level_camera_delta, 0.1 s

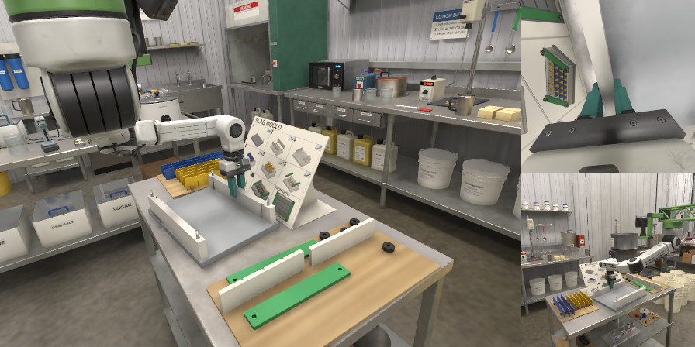R -112 460 927, 0 100 0, -78 0 -62, 23. Base. Camera 526, -3 39 92, 100 7 0

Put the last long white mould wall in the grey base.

R500501500500500500512
